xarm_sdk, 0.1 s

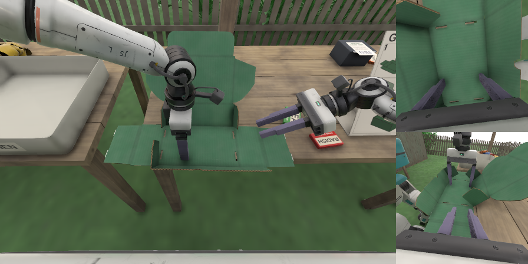R 470 -198 851, -2 86 -51, 100 -1 -5, 36. L 449 38 815, 1 0 -100, -100 1 -1, 105. Base. Head 0 53. Camera 143 0 1262, 61 0 -80, 0 -100 0
right.set_servo_cartesian([470.2, -197.5, 851.3, -174.8, -59.0, 84.9])
right.set_gripper_position(237)
left.set_servo_cartesian([448.5, 38.4, 815.3, -179.3, -0.3, -90.6])
left.set_gripper_position(694)
base.move(0.0, 0.0, 0.0)
head.move(0.0, 52.8)

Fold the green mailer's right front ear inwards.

right.set_servo_cartesian([423.8, -218.6, 849.5, -178.3, -60.3, 88.0])
left.set_servo_cartesian([448.3, 39.6, 801.3, -177.1, -0.1, -90.3])
left.set_gripper_position(698)
